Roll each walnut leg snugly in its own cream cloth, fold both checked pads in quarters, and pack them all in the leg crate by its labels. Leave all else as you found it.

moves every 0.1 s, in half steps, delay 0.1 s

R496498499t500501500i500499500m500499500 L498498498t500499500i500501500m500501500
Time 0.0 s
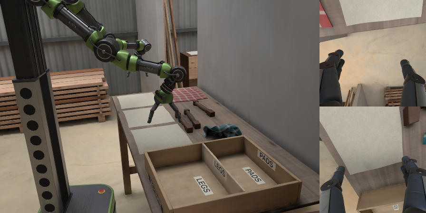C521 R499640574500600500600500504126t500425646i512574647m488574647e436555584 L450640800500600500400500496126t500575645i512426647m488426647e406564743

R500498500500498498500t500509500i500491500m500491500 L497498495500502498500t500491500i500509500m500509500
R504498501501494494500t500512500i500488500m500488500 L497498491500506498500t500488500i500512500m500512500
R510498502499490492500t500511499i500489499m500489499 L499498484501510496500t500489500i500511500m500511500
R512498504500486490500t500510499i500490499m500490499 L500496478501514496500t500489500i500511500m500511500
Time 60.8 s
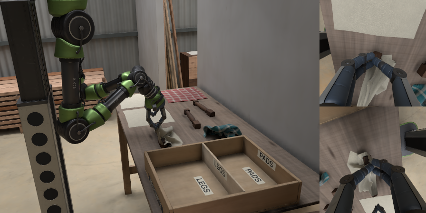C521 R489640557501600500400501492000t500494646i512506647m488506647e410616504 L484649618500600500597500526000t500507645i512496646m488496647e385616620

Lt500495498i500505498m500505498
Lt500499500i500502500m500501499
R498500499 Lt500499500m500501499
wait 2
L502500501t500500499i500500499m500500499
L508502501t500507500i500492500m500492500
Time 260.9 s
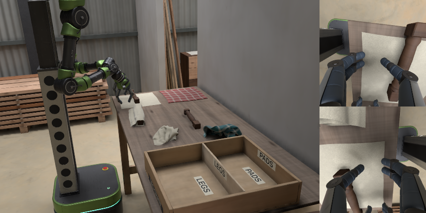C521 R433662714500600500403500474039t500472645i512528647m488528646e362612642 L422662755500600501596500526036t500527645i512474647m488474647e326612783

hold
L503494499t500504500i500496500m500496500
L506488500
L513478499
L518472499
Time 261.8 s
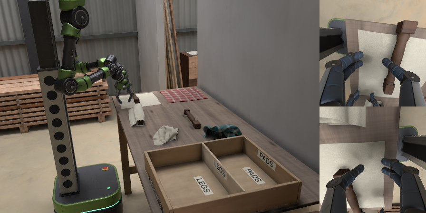C521 R433663714500600500403500474039t500472645i512528647m488528646e363612642 L427657754500600500596500526043t500531645i512470647m488470647e331614781

L548492493
L553494491
L553496491
L551498492
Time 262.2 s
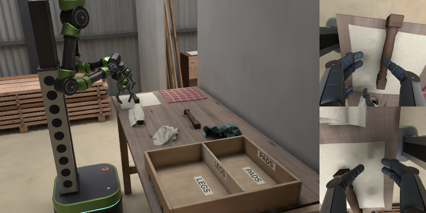C521 R433663714500600500403500474039t500472645i512528647m488528646e363612642 L435655753500600501596500527044t500531645i512470647m488470647e338615777

L543504494
L538514496
L529526497
L518538499
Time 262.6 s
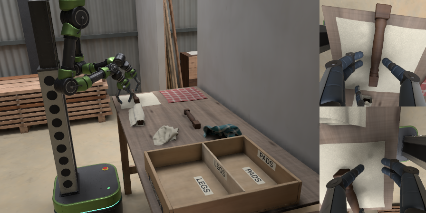C521 R434663714500600500403500474039t500472645i512528647m488528646e363612642 L443656752500600501596500527044t500531645i512470647m488470647e346616774

L509542499
L503540499
L500532500
L498524499
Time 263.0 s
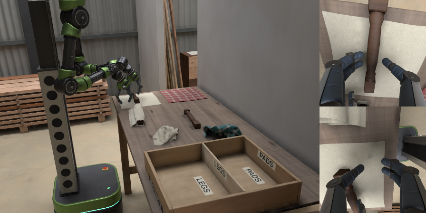C521 R434663714500600500403500474039t500472645i512528647m488528646e363612642 L446663752500600501596500527044t500531645i512470647m488470647e347617774

hold
L498506499
hold
hold
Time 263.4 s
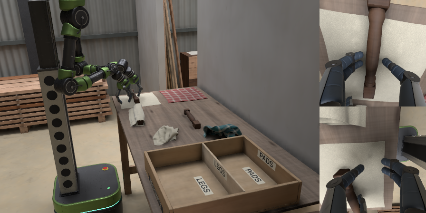C521 R434663714500600500403500474039t500472645i512528647m488528646e363612642 L446666752500600501596500526044t500531645i512470647m488470647e347617774

hold
Lt500495500i500505500m500505500
hold
Lt500495500i500505500m500505500
Lt500495500i500505500m500505500
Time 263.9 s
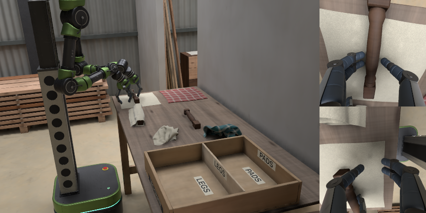C521 R434663714500600500403500474039t500472645i512528647m488528646e363612642 L446666752500600501596500526036t500527645i512474647m488474647e347617774

Lt500495500i500505500m500505500
Lt500495500i500505500m500505500
Lt500499500i500501500m500501500
Lt500494498i500504499m500504499
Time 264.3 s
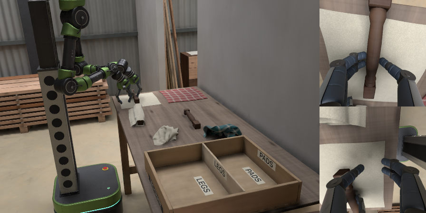C521 R434663714500600500403500474039t500472645i512528647m488528646e363612642 L446666752500600501596500526028t500523646i512478647m488477647e347617774

Lt500488496i500509497m500509497
Lt500485494i500512496m500512496
hold
Lt500486495i500512496m500513496
Li500513496
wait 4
L497498501
hold
hold
L498494499
L498490499
L499484497
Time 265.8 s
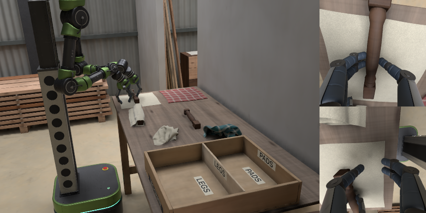C521 R434663714500600500403500474039t500472645i512528647m488528646e363612642 L446666752500600501596500526025t500521645i512478647m488478647e347617774

L500482496
L502484490
L503486486
L504490480
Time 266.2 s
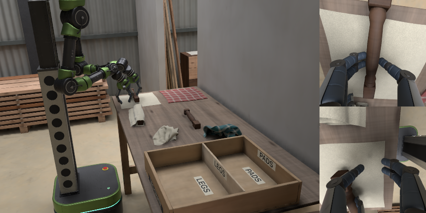C521 R434663714500600500403500474039t500472645i512528647m488528646e363612642 L446663751500600501596500526025t500521645i512478647m488478647e347617774

L504492474
L505494472
L506496470
L506498470
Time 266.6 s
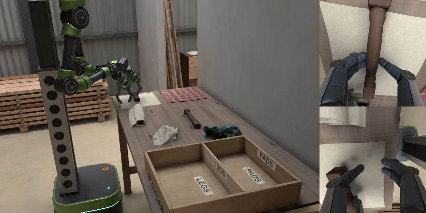C521 R434663714500600500403500474039t500472645i512528647m488528646e363612642 L447662748500600501596500526025t500521645i512478647m488478647e350617773

L505502472
L504504474
L505506476
L503510482
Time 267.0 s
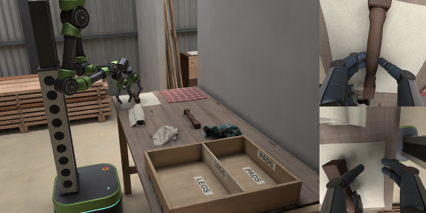C521 R434663714500600500403500474039t500472645i512528647m488528646e363612642 L448662743500600501596500527025t500521645i512478647m488478647e352617772

L501512487
L499512493
L499512497
hold
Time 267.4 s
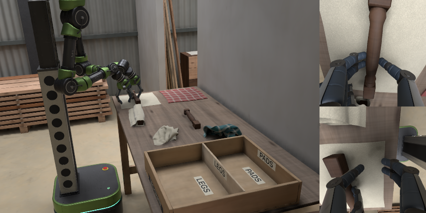C521 R434663714500600500403500474039t500472645i512528647m488528646e363612642 L449665740500600501596500526025t500521645i512478647m488478647e354617772

hold
hold
hold
Lt500493498i500507498m500507498
Lt500501500i500501500m500501500
